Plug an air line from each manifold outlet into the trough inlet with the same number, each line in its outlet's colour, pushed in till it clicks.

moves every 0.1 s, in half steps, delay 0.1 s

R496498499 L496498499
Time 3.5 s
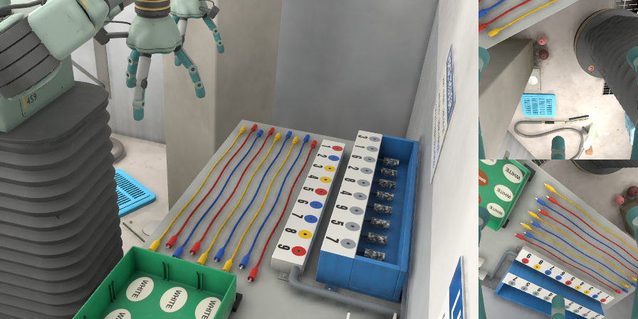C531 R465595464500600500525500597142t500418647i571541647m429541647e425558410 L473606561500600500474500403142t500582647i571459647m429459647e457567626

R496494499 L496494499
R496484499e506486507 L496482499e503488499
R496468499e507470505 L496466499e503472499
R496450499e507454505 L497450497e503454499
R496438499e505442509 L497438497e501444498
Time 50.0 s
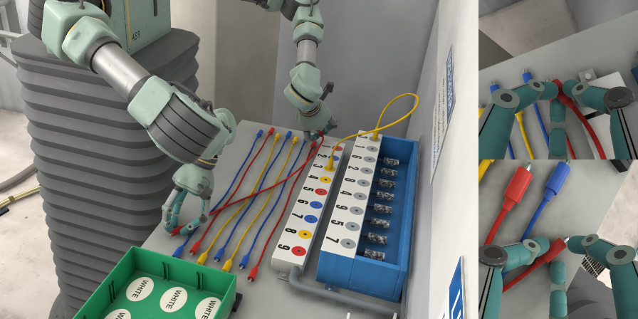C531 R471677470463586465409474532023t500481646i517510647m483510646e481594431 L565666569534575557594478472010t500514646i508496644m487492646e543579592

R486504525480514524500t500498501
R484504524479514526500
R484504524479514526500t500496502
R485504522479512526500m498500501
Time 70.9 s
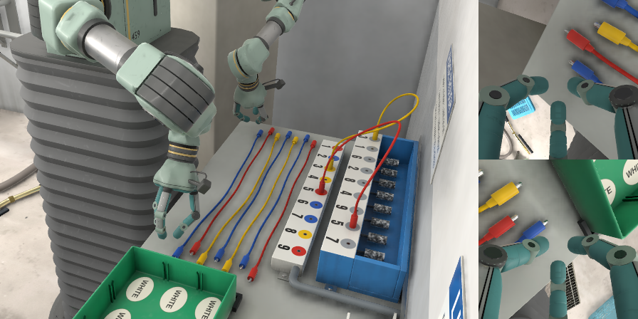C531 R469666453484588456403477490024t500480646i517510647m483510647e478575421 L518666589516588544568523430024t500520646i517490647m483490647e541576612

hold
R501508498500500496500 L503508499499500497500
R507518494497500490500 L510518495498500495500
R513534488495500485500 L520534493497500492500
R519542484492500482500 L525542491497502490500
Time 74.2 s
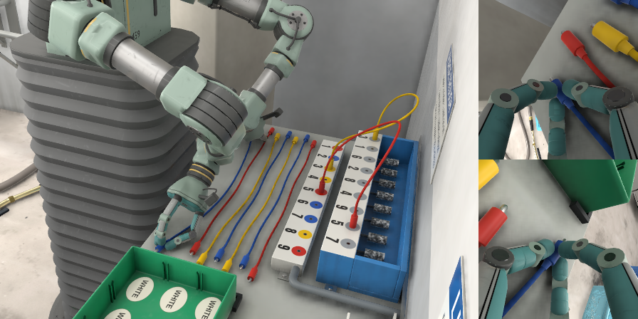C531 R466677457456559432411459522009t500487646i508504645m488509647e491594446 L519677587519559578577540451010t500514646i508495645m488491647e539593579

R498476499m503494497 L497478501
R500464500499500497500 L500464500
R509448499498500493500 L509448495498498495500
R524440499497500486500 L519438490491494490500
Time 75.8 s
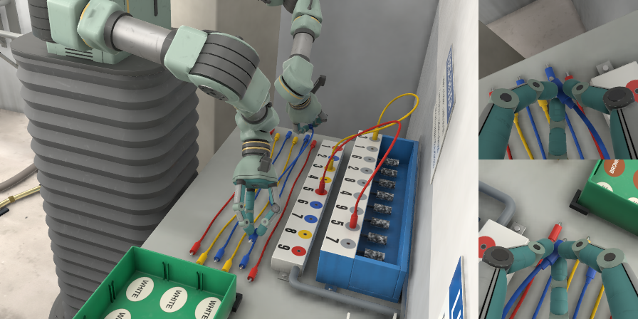C531 R516663448500570429407526526010t500486646i508504645m488508647e495574443 L560663569533574558594481471010t500515646i508495645m488492647e544576591

R514518486 L522518498
R505508493500500496500t500504498
Ri499500500
hold
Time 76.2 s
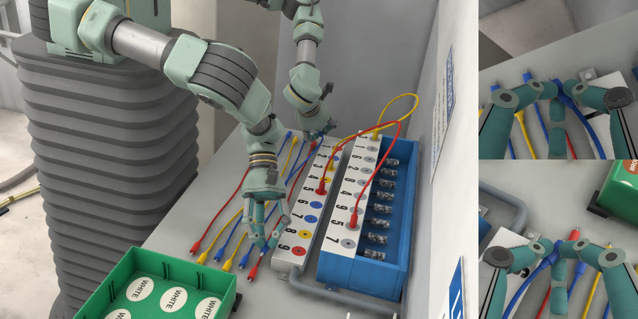C531 R519666446503570428408530526010t500486647i509505645m487508647e494576443 L565666569535575557593478472010t500515646i508495645m488492647e543578591

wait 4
L497496501
hold
hold
R500502500 L500502500
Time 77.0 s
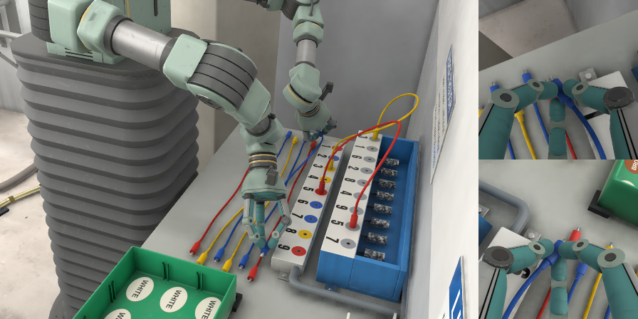C531 R519666446503570428408530525010t500486646i508505645m487508647e494576443 L565666569535575557593478471010t500515646i508495645m488492647e543578591

R505508498t500503499i501500500 L505508498i501499501m501504499
R510516495t500502499m502496498 L509516495
R513518494 L513520494
R513520494 L513520494t500498499
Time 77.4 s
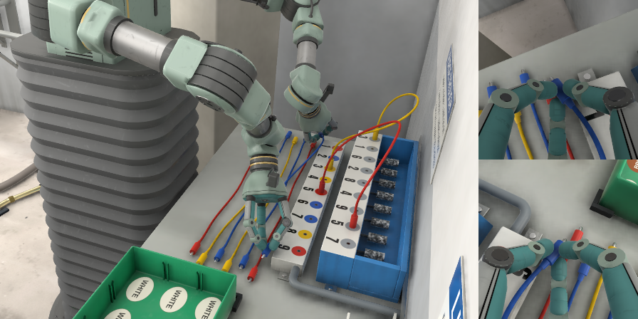C531 R520668445503570428408530525010t500486646i509505645m487508647e494578443 L566668568535575557593478472011t500514646i509495645m487492647e543581590

R512516496 L510518495i501500500
R510512497m501496499 L509514495
R510508497i499499500 Lm501502499
R499496502m501498500 L499494497m502500499
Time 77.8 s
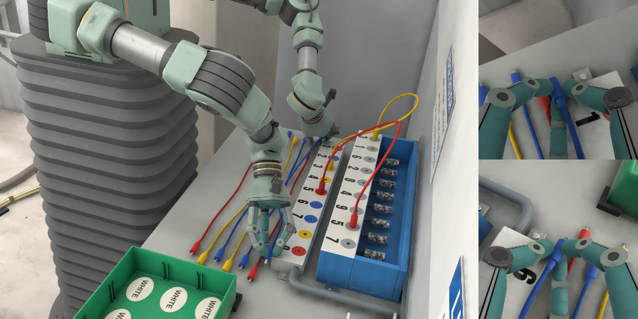C531 R522671445503570428408530526012t500486646i512507646m487507646e494580444 L568671568535574557593478472013t500513645i514492647m488494646e543583589

R490482505m503499499 L488482502
R482472508 L483472504
R478470506i497498499 L480468507i496502498
R483476506i497499499 L483476506i497501499m502501499
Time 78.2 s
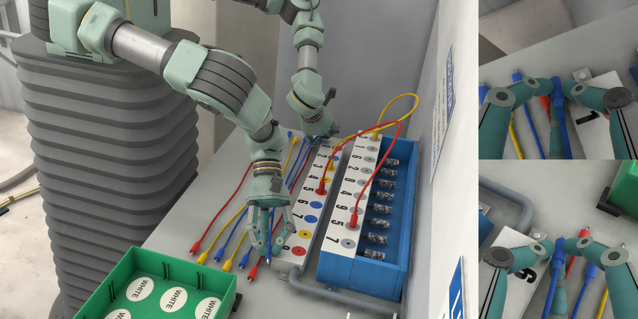C531 R521669445503570429408530525012t500487646i513507647m487506646e494577443 L567668568535575557593478471012t500513646i513493647m488493646e543580590

R488486504500500500500
L495494502500498500500
hold
Li497502498
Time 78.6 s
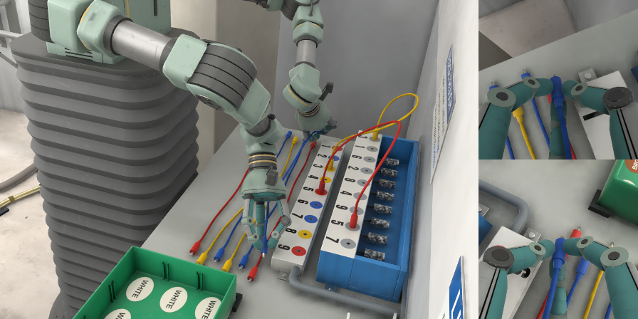C531 R519667446503570429408530525012t500487646i513507647m487506646e494576443 L565666569535575557593478472012t500513646i513492647m488493646e543579591

R498498499
hold
Rm503499499
hold
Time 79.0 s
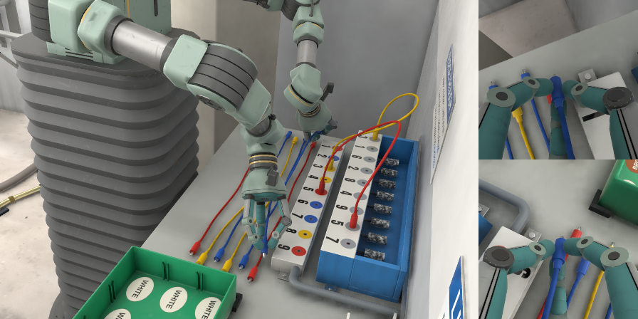C531 R519667446503570429408530525012t500487646i513507647m487506646e494576443 L565666569535575557593478472012t500513646i513493646m488493646e543579591

hold
hold
Rm503498498
hold
